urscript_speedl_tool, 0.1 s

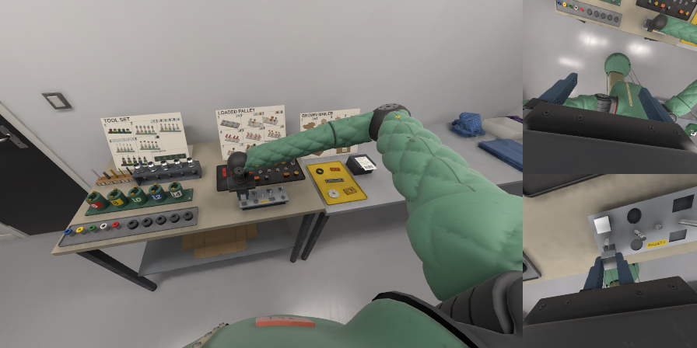R -80 647 489, 1 100 0, 98 -1 18, 23. L -318 -131 226, 0 100 0, 98 0 17, 110. Base. Head -10 45. Camera 738, 0 71 70, 100 0 0

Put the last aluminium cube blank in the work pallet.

speedl(in_tool([0.002, 0.001, 0.059, 0.00, 0.00, 0.00]), a=5) # right
rq_move(255) # right
speedl(in_tool([0.000, 0.000, 0.000, 0.00, 0.00, 0.00]), a=5) # left
rq_move(0) # left
set_base([0.000, 0.000, 0.00])
set_head([0.00, 0.00])
